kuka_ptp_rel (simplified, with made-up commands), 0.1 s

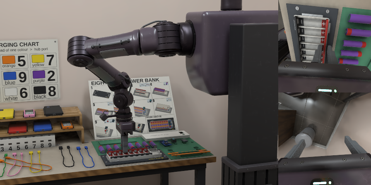R joints 29 5 13 87 -4 -116 54, 559 -332 174, 0 0 -100, 90 43 0, 110. L joints 77 65 -110 107 -60 -15 39, 380 304 32, 0 0 -100, 100 -1 0, 14. Torso joints 799. Base. Camera -1245 680 576, 95 -26 -18, -26 -96 -1

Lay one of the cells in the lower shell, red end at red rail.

L: PTP_REL {A1 0.29, A2 0.23, A3 0.20, A4 0.28, A5 -0.45, A6 0.15, A7 0.10}
